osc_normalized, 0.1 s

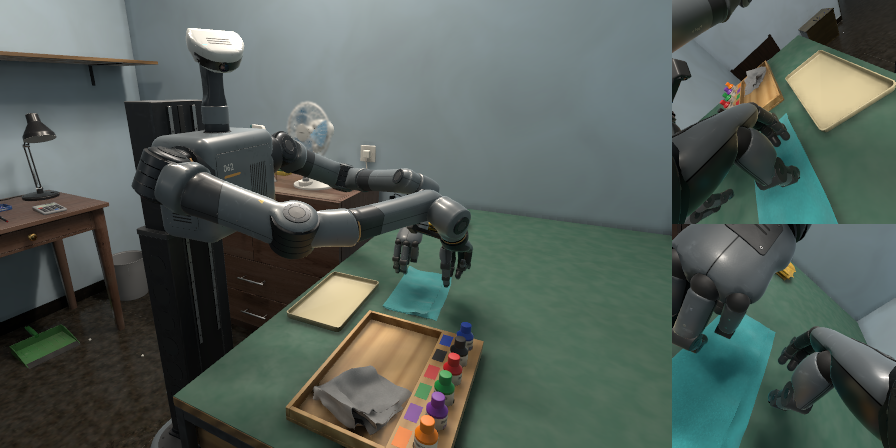R 623 173 72, 1 0 -100, 17 99 0, 42, tips 17 18 124, 26 76 124, 6 76 124, -13 40 66. L 492 202 71, 0 0 -100, 1 100 0, 42, tips 17 -17 124, 26 -76 125, 6 -76 124, -13 -40 67. Base. Camera 729 -789 536, -39 86 -33, 91 41 0

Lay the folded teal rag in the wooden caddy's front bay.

[0.001, 0.000, -0.002, 0.000, 0.000, 0.000, 0.13, 0.000, 0.000, 0.000, 0.000, 0.000, 0.000, 0.000, 0.000, 0.000, 0.000, 0.000, 0.000, 0.000, 0.000, 0.000, 0.000, 0.000, 0.000, 0.12, 0.000, 0.000, 0.000, 0.000, 0.000, 0.000, 0.000, 0.000, 0.000, 0.000, 0.000, 0.000, 0.000, 0.000, 0.000]
